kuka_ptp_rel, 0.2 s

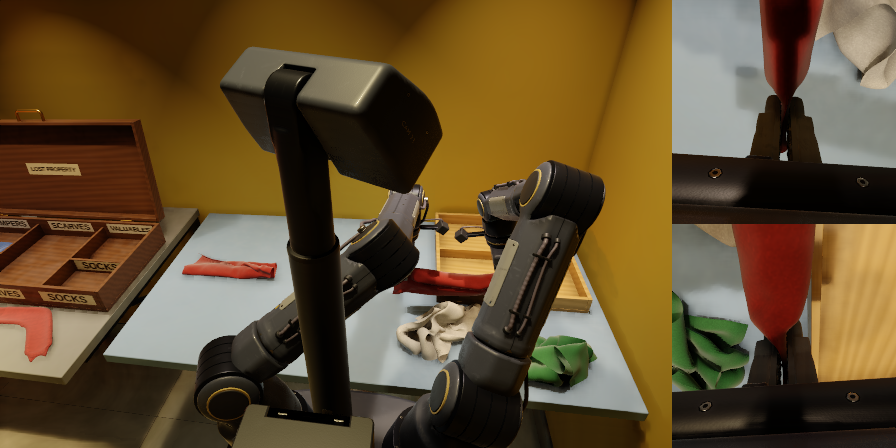R joints 2 30 -4 93 -35 59 -76, 489 -324 902, 0 -20 -98, 100 -1 0, 4. L joints -67 75 -69 73 -132 -76 95, 490 -80 902, -1 0 -100, -100 0 1, 5. Torso joints 465. Base. Camera -358 -99 1634, 81 18 -56, 17 -98 -7

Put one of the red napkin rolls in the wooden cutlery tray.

R: GRIP(4.2)
SET_base({forward 0.0, left -4.6, turn_left -0.09})
